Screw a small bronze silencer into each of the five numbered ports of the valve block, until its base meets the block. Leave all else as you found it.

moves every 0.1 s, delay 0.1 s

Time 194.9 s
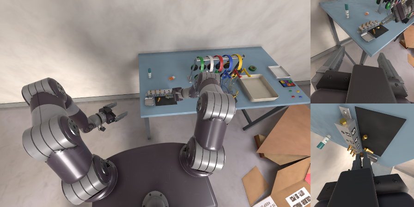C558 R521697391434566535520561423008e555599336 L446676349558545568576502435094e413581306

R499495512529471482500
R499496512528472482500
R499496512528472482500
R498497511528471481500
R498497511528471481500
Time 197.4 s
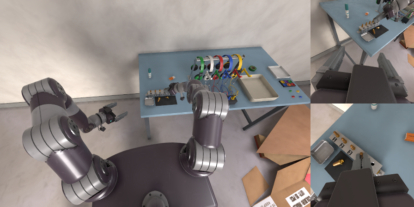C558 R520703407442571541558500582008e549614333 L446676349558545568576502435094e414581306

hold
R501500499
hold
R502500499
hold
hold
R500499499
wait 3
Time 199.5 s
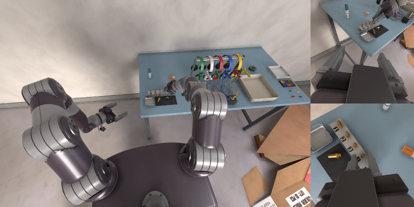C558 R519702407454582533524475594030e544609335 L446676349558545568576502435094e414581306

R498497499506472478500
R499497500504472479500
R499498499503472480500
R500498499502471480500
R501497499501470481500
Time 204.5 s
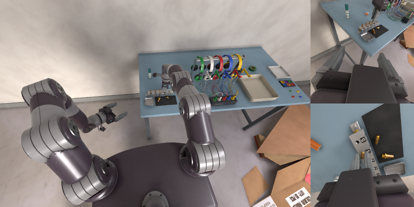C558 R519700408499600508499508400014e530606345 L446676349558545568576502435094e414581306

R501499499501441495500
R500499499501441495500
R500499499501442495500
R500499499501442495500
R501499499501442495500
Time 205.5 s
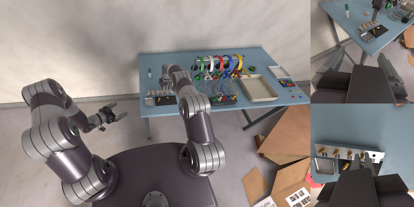C558 R519700408499600508585497553014e530606345 L446676349558545568576502435094e414581305

R500499499501441495500
R501499499501442495500
R501498499501442495500
R501499499501442495500
R500499499501441495500
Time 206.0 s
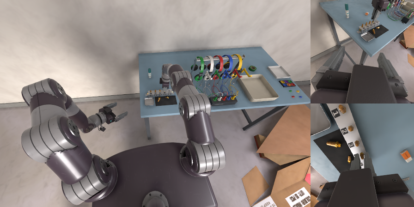C558 R519700408499600508494492600014e530606345 L446676349558545568576502435094e414581305

R500499499501441494500
R500499499501441495500
R500499499501441495500
R501499499501441495500
R501499499501450496500
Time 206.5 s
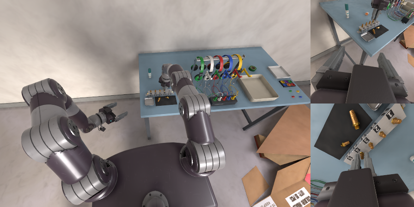C558 R519700408499600508405497532014e530606345 L446676349558545568576502435094e414581305

R501499499501472498500
hold
hold
R500499499499524502486
R500499499499548504500
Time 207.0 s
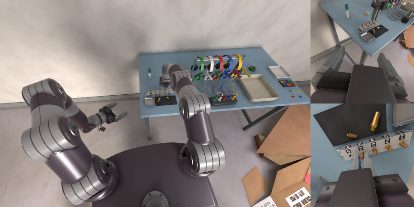C558 R519700408499600508400499497014e530606345 L446676349558545568576502435094e414581305

R500499499499559505500e499504499
R500499499500559505500
R500499499500559505500
R500499499500559506500
R500499499499559506500
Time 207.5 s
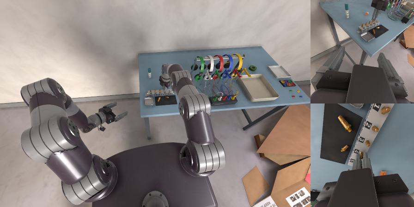C558 R519700408500600508451493587007e529605345 L446676349558545568576502435094e414580305

R500499499499558506500
R500499499500558505500
R500499499500558505500
R500499499500559505500
R500499500500559506500
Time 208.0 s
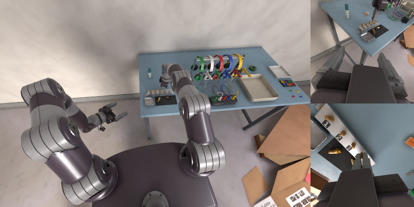C558 R519700408499600508553494585007e529605345 L446676349558545568576502435094e414580305

R500499500500559506500
R500499500500559506500
R500499500500559505500
R500499500500559505500
R500500500500559506500
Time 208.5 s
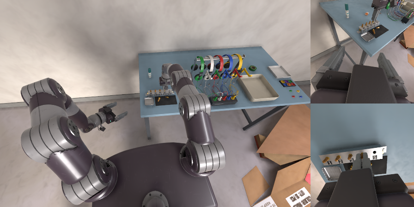C558 R519700408499600508600500505007e529605345 L446676349558545568576502435094e414580305

R501500500500559506500
R501500500500559506500
R501500500500558506500
R501500500500558506500
R501500499500559505500
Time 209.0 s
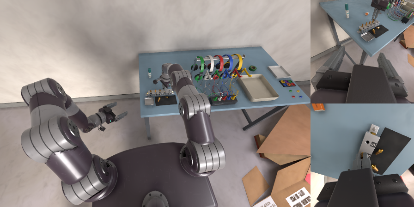C558 R519700408499600507552507415007e530606345 L446676349558545568576502435094e414580306

R501500499500559505500
R501500499500558505500
R501500499500558505500
R501500499500559505500
R501500499500559505500
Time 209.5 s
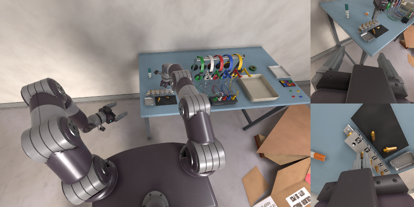C558 R519700408499600508441506419007e530605345 L446676349558545568576502435094e414580305

R501500499500551505510e500506498 Le500500502
R501500499500512501507
R501500499500468497500
R500499499501446495500
R500498499501441495500
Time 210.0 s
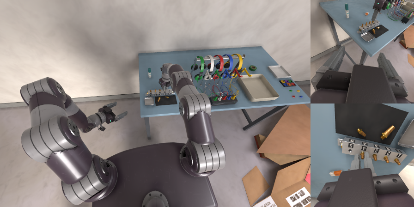C558 R519700408499600508426504433014e530606344 L446675349558545568576502435094e414580305

R500498499501441495500
R500499498501441495500
R501499499501441495500
R501499499500442495500
R500499499500442495500
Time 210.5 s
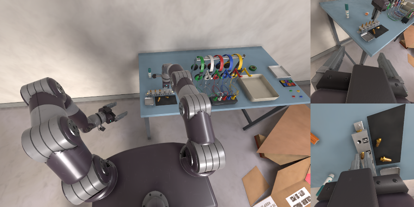C558 R519699408499600508524508403014e530606345 L446675349558545568576502435094e414580306

R500499499501441495500
R500499498501441495500
R501499498501442495500
R501499499501441495500
R501499499501441495500
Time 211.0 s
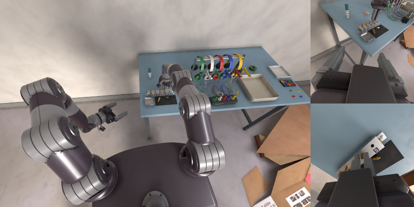C558 R519700408499600508593504464014e530605345 L446675349558545568576502435094e414580306

R500499499501441494500
R500499499501442494500
R500499499500442495500
R501499499500441495500
R501499499501441495500
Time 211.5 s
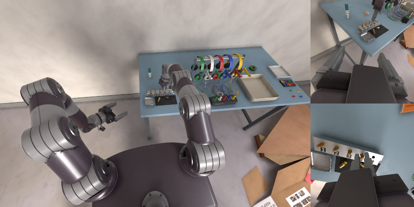C558 R519700408499600508576496565014e530606345 L446675349558545568576502435094e414580306

R500499499501441495500
R500499499501442495500
R500499499501441495500
R501499499501441495500
R501499499501441495500
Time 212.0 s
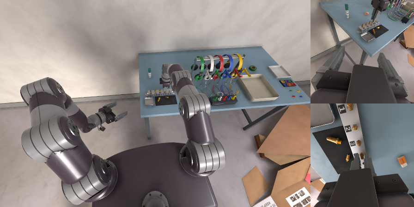C558 R519700408499600507469492595014e530606345 L446675349558545568576502435094e414580306

R501499499501441495500
R500499498501441495500
R500499498501441495500
R500499499501446495500
R501499499501465497500
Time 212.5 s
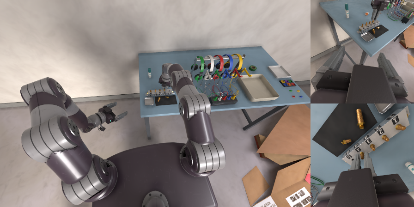C558 R519700408499600508404497528014e530605345 L446675349558545568576502435094e414580306

hold
hold
hold
R500499499500524502486
R500499499500547504500
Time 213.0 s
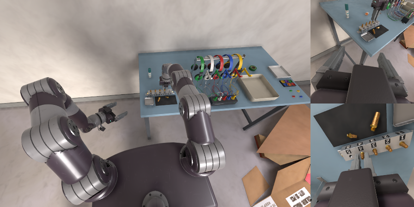C558 R519700408499600508400499501014e530605345 L446675349558545568576502435094e414580306

R500499499499558505500
R500499499499559506500
R500499499500559506500
R501499499500559505500
R501499499499559505500
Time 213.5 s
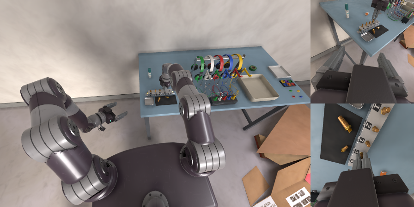C558 R519700408499600508442493581007e529605345 L446675349558545568576502435094e414580306

R501499499499559506500
R501499499500558506500
R501499499500559505500
R501499499500559505500
R500499499499559505500
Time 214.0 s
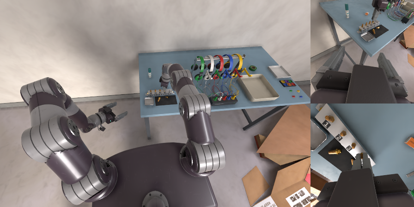C558 R519700408499600508543493590007e530605345 L446675349558545568576502435094e414580306

R500499499499558505500
R501499499499559505500
R501499499500559506500
R501499499500559506500
R501499499500559505500
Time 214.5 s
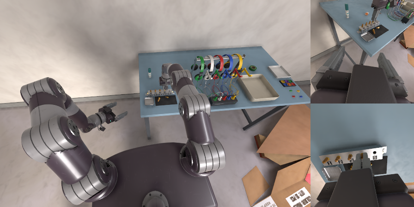C558 R519700408499600508600502494007e530605345 L446675349558545568576502435094e414580306

R500499499499559505500
R500499499499559506500
R500499499500559506500
R501499499500559505500
R501499499500558505500
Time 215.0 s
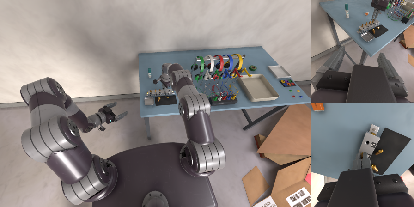C558 R519700408499600507542507410007e529605345 L446675349558545568576502435094e414580306

R500499499500559506500
R500499499501559505500
R500499499500558505500
R500500499500558505500
R501500499500559505500
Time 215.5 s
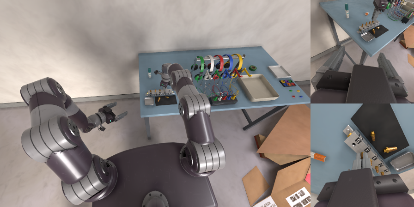C558 R519700408499600508450506414007e529605345 L446675349558545568576502435094e414580306

R501499499500551504510
R501499499500511501507
R500499499501469498500
R500499499501446496500
R500499499501441495500
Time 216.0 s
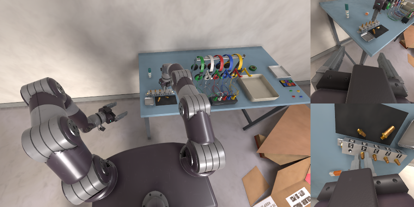C558 R519700408499600508426504433014e530605345 L446675349558545568576502435094e414580305

R501499499501441495500
R501499499501441495500
R500499499501441495500
R500499499501441494500
R500499499500441494500
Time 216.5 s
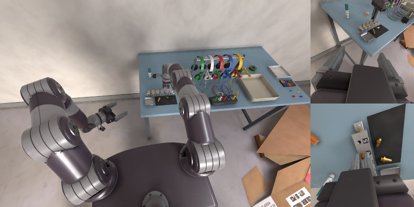C558 R519700408499600508513508401014e530604345 L446675349558545568576502435094e414580306

R501499499500441495500
R501499499500442495500
R501499499501441495500
R500499499501441495500
R500499499501441495500
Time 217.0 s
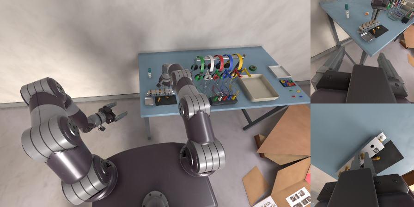C558 R519700408499600508597503475014e530605345 L446675349558545568576502435094e414580305

R500499498501442495500
R500498499501441495500
R501499499500442495500
R501499499500441494500
R501499499501441495500
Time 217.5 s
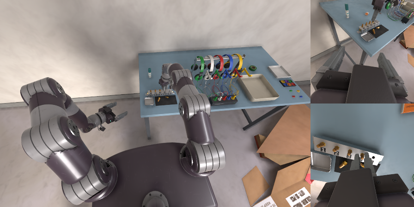C558 R519700408499600507569496572014e530605346 L446675349558545568576502435094e414580306

R500498499501441495500
R500499499501442495500
R500499499501442495500
R501499499501441495500
R501499499501442495500
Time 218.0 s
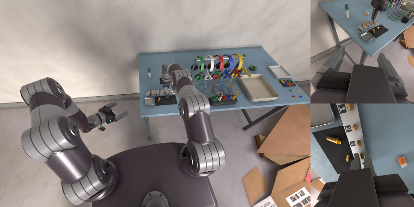C558 R519700408499600508479492597014e529605346 L446675349558545568576502435094e414580306

R500499499501442495500
R500499498501441495500
R500499498501441495500
R501499499501445495500
R501499499501465497500
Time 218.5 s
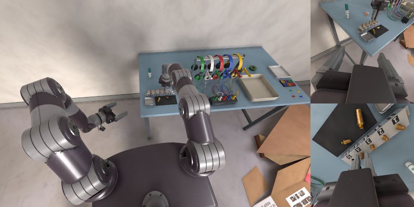C558 R519700408499600508402498519014e529604345 L446675349558545568576502435094e414580306

R501499499500487499500
R500499499500498500500
hold
R500499499500504501486
R501499498500524502500
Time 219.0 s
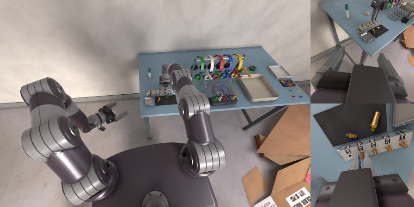C558 R519700408499600508400499498014e529604345 L446675349558545568576502435094e414580306

R501499499499546504500
R500499499499557505500
R500499499500559506500
R500499499500558505500
R500499499499558505500
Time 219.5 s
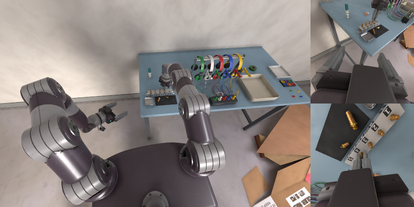C558 R519700408499600508433493574007e529604346 L446675349558545568576502435094e414580306

R500500499499559506500
R500500499500559506500
R500499499500559506500
R500499499500559505500
R500499499500559505500
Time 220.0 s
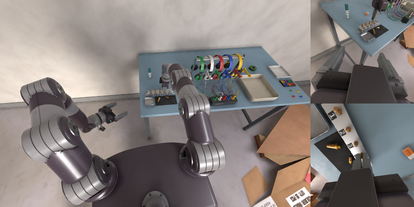C558 R519700408499600508534493594007e529604346 L446675349558545568576502435094e414580306

R500499500500558505500
R500499500500558506500
R500499500500559506500
R500500500500559505500
R500500500499559505500
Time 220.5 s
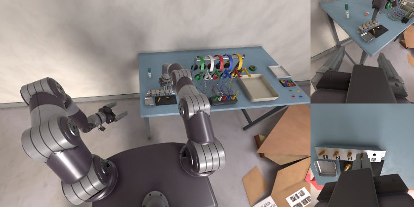C558 R519700408499600508599500516007e529605346 L446675349558545568576502435094e414580306

R500500500500559506500
R501500500500559506500
R501500500500559506500
R501500500500559506500
R501500500500559505500
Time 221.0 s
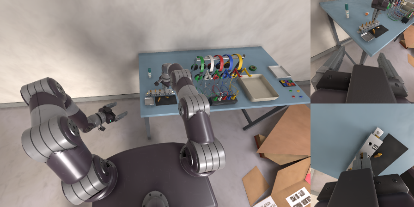C558 R519700408499600507569506428007e529605346 L446675349558545568576502435094e414580306

R501500499500559505500
R501500499500559505500
R501500499500558505500
R501500499500559505500
R501500499500559505500
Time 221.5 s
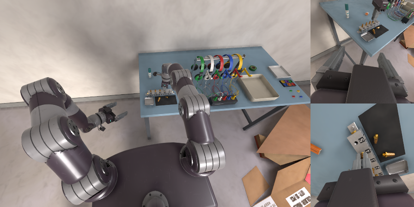C558 R519700408499600507460506409007e529605346 L446675349558545568576502435094e414580306

R501500499500559505500
R501500499500551504510
R501500499500511501507
R501500499501468497500
R500499499501445495500
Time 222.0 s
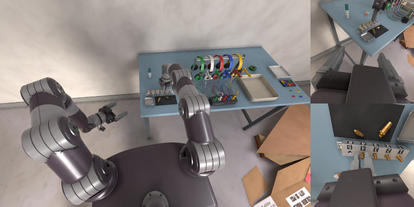C558 R519700408499600508410502456014e530605346 L446675349558545568576502435094e414580306

R500498498501441495500
R500498499500441495500
R501499499501441495500
R501500499501442495500
R501499499501441495500
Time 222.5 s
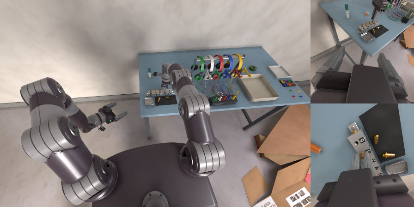C558 R519700408499600508503508400014e530604345 L446675349558545568576502435094e414580305

R500499499500441495500
R500499499500441495500
R500499499501442495500
R500498499501442495500
R500498499501442495500
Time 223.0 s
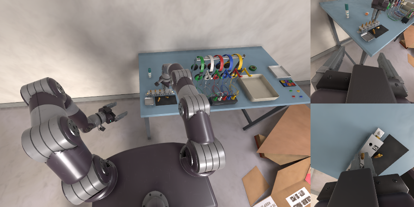C558 R519700408499600508589505454014e529604346 L446675349558545568576502435094e414580305

R501499499501441495500
R501499499501441495500
R501499499501441494500
R500499498501442494500
R500499498500441495500
